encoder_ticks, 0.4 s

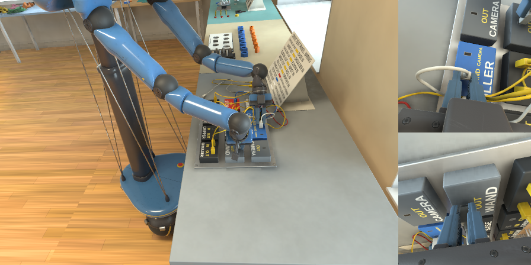R joints 11 47 38 26 -101 -120, 632 -226 65, -17 48 -86, -94 -34 0, 15. L joints -13 37 54 32 -72 -61, 677 -39 68, 20 -56 -80, -94 -34 0, 15. Torso joints 697. Base. Camera 906 -1067 807, -38 71 -60, 91 41 -9
2175,2585,2476,2347,903,682,15,1898,2473,2664,2407,1225,1352,15,697,0,0,2048

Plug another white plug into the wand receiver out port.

2174,2638,2342,2335,965,654,0,1895,2497,2595,2403,1250,1339,0,696,0,0,2048
